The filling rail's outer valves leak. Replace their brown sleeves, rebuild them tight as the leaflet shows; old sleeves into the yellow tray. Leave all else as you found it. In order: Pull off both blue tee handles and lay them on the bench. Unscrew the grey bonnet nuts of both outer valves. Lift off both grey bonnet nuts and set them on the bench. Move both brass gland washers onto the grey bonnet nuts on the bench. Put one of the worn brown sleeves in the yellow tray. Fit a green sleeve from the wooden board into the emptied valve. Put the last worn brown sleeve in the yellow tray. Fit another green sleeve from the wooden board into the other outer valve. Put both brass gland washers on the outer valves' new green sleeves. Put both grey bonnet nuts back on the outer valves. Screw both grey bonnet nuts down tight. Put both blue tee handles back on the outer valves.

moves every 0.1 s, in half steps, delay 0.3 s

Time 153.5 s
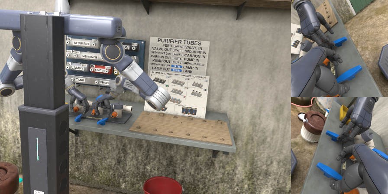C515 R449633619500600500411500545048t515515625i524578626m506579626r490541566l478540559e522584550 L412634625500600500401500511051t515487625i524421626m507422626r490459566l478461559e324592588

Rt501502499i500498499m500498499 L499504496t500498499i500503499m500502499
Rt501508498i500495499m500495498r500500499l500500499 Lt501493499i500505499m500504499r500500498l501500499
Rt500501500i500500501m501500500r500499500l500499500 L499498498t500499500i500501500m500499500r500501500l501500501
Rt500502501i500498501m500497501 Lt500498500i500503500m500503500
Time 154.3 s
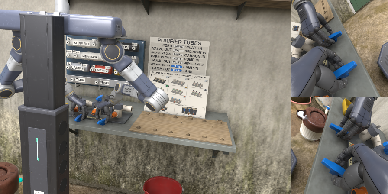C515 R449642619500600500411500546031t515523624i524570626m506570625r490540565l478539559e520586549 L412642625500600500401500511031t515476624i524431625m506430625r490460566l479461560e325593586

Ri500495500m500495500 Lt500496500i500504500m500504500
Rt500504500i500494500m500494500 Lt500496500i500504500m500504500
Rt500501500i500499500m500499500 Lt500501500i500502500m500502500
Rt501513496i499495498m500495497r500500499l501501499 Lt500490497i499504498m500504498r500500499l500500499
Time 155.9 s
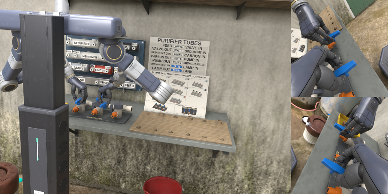C515 R451614623500600500406500534014t515532624i523560626m505560625r490540559l479540554e527577560 L411614630500600500402500517014t515467623i523439625m505439625r491460559l479460554e323586600

R542502569500482500500 L486504579502510499500
R533508553500484500500i498483493r499501499 L489508562502508499500
R521514534502490499500 L493514540r500498499
R512518517502494499500 L496520520500502500500
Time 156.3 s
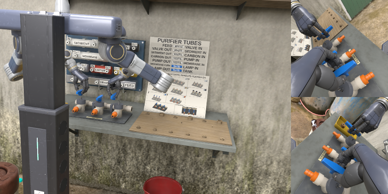C515 R462609642500600500401500515014t515532624i523560626m505560625r490542557l478542551e527568576 L408609653500600499404500527014t515467623i523439625m505439625r490459557l478459552e327575616

R506514505 L498512507
R502504499
hold
hold
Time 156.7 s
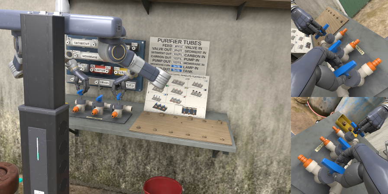C515 R467612651500600500400500506014t515531624i525560625m505560625r490542556l478542551e524566583 L407612663500600499405500531014t515467623i523439625m505439625r490457556l478458551e330573620

R497502497 L499504496502502499500
R496506495 L500510494502504499500
R496506495500502500500 L500508494500504500500
R499504496 L499504496
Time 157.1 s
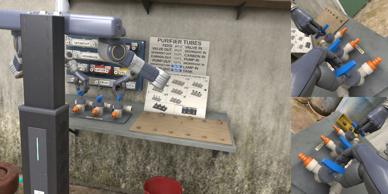C515 R468612651500600500400500505014t515531624i525560625m505560625r490542556l478542551e524567583 L407612663500600500405500531014t515467623i523439625m505439625r490457556l478458551e330573620

R499504498 L499502496
L499504498
R500502500 L500502500
R501502502 L501502502
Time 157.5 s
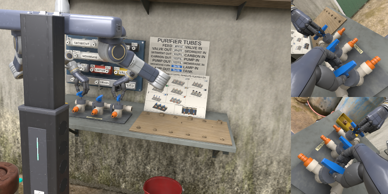C515 R467614651500600500400500506014t515531624i525560625m505560625r490542556l478542551e523568582 L407614662500600500406500533014t515467623i523439625m505439625r490457556l478458551e331574620

R499502504 L501504504
R499502504 L502504506
R500502500 L501504502
R500502494 L498502494
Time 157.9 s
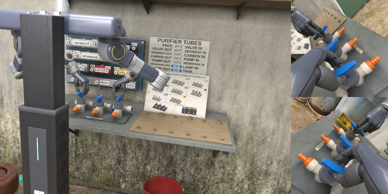C515 R467614651500600500400500506013t515531624i525560625m505560625r490542556l478542551e523568583 L407614663500600500406500533014t515467623i523439625m505439624r490457556l478458551e331574620

R500500492 L497500490
R500500492 L497500490
R499502496 L499502496
R500502500 L501502502
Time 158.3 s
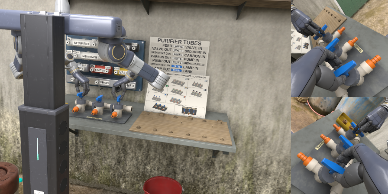C515 R467615651500600500400500506014t515531624i525560625m505560625r490542556l478542551e523568583 L407615663500600500406500533014t515468623i523439625m505439625r490457556l478458551e331575620

L501502502
R500500500
hold
hold
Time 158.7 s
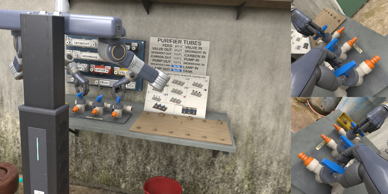C515 R467616651500600500400500506014t515531624i525560625m505560625r490542556l478542551e523568582 L407616663500600500406500533014t515468623i523439625m505439625r490457556l478458551e331575619

R499506496e501496504 L499506498
R499514498 L499514498
R499514498 L499516498
R499514498 L501514498
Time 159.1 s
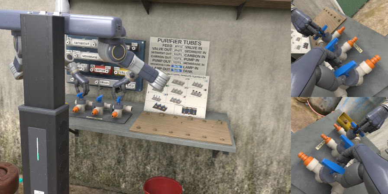C515 R467616651500600500400500506014t515531624i525560625m505560625r490542556l478542551e523568582 L407616663500600500406500533014t515468623i523439625m505439625r490457556l478458551e331575619

R499516498 L499518498e501500502
R499520498 L499520498
L500520500
Ri497485494r500501500 L500516500
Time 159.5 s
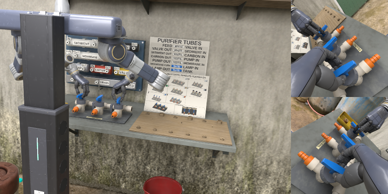C515 R467618651500600501400500506013t515531624i525559625m505560625r490542556l478542551e523569582 L407618663501600501406500533014t515468623i523439625m505439624r490457556l478458551e332576619

R499510498498506499500 L500510500499494502500
R499502498498514499500 L499502498499486502500
R499498498500518500500 L499496498500484500500
R499494498500518500500 L499494498500486500500
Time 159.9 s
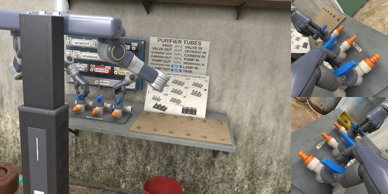C515 R467618651500600501400500507013t515531624i525559625m505560625r490543556l478542551e522569582 L407619663501600501406501533013t515468624i523439624m505439624r490457556l478458551e331575619

R501492496500512500500 L499492498500490500500
R499492496 L499492498
R499492496 L499492496
hold
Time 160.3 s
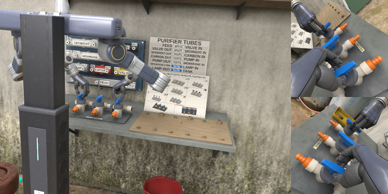C515 R467618651500600500402500518014t515531624i525559625m505560625r490543556l478542551e524570580 L407618663500600500403500523014t514468624i523439625m505439624r490457556l478458551e330577617

Lt504472488m500513494
hold
Rt503524491i497489496m500488494 Lt503479492i499510496m500510495
Rt501508498i499496499m500496498 Lt501493498i500504499m500504499
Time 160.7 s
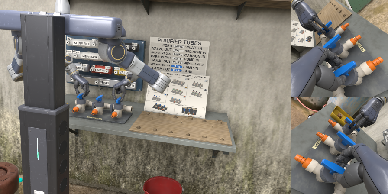C515 R467618651500600500402500520014t515531624i525559625m505560625r490543556l478542551e524570579 L407618663500600500402500521014t514468624i523439625m505439625r490457556l478458551e329577617

Rt500499500i500501500m500501500 Lt500501500i500499500m500499500
Rt500498500i500502500m500502500 Lt500502500i500498500m500498500
Rt500497500i500503500m500503500 Lt500502500i500497500m500497500
Rt500497500i500504500m500504500 Lt500503500i500496500m499496500
Rt500491500i500510500m500510500r500498503l500498504 Lt500508500i500492500m500492500r500502504l500501503
Rt501493500i499509500r500499503l500499503
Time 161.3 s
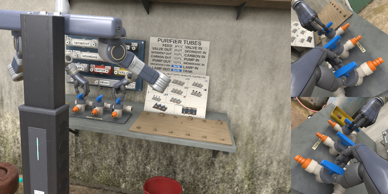C515 R467617651500600500402500520019t514528625i525561625m505562626r490543556l478542551e524570579 L407617663500600500402500521019t515471624i523437625m506437625r490457556l478458551e329577617

Rt501496500m501506500r500498506l501498506 Li500495500m501495500r500502507l501502506
Rl501499504 Lr500500504l500501503
Rl500500503 Lr500500504
Rr500500502l500500502 Ll500500502
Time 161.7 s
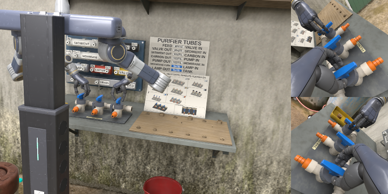C515 R467617651500600500402500520035t515521625i525571625m505572626r490542559l478540554e524570579 L407617663500600500402500521033t515478624i523430625m505429625r490459559l478460553e329577617

R499496498r500500502 L499496498r500500502
R499476498r500500502 L499476498r500500502
R499452498r500500502l501500501e511474507 L499450498l501500502
R502426493e516464510 L496426495r500501501
R506410484e518460505 L490410486
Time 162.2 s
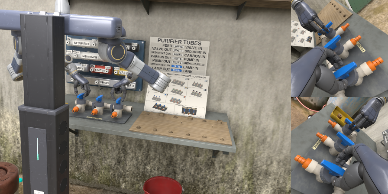C515 R467617651500600500402500520036t515521625i524572625m506572626r490541564l478539558e524570579 L407617663500600500402500521035t515479624i523428625m506428625r490459564l478461557e329577617

R518408461e526466484 L470408469500498500500
R529420437e532476459 L448420453
R537452420e532490438 L435450442
R539480415500498500500 L432480439
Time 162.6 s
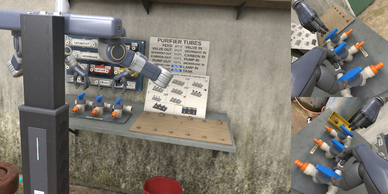C515 R468602650500600500402500520036t515521625i524572625m506572626r490541565l479539559e528563580 L406602662500600500402500521035t515479624i523428625m506428625r490460566l479461559e327571620

R534496425 L439496443498498501500e460514443
R530500439 L451500454
R522502456 L462502465
R516502468 L474502476
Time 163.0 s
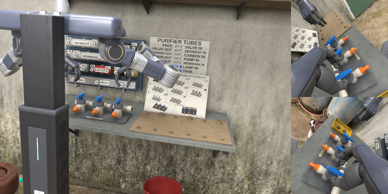C515 R476590634500600501402500520036t515521625i524572625m506572626r490541565l479539559e534561566 L392590650500600501402500520035t515479624i523428625m506428625r490460566l479461559e317571611

R507500483 L486500488
hold
L499500498
R499500498
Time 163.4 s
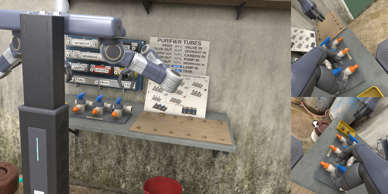C515 R481590623500600501402500520036t515521625i524572625m506572626r490541565l479539559e536563555 L384590642500600501402500519035t515479624i523428625m506428625r490460566l479461559e312573601

hold
hold
hold
hold
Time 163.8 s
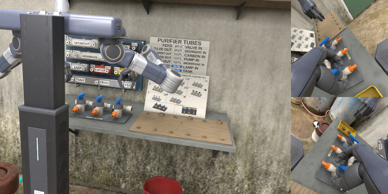C515 R481590623500600500402500519036t515521625i524572625m506572626r490541565l479539559e536563555 L383590642500600500402500520035t515479624i523428625m506428625r490460566l479461559e311573601

hold
hold
hold
hold
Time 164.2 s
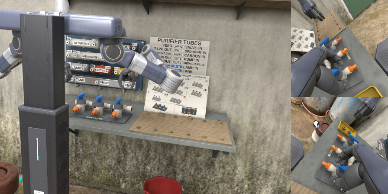C515 R481590623500600500402500519036t515521625i524572625m506572626r490541565l479539559e536563555 L383590642500600500402500520035t515479624i523428625m506428625r490460566l479461559e311573601

hold
hold
hold
hold
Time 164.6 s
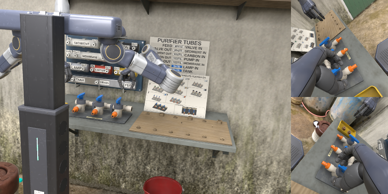C515 R481590623500600500402500519036t515521625i524572625m506572626r490541565l479539559e536563555 L383590642500600500402500520035t515479624i523428625m506428625r490460566l479461559e311573601

done
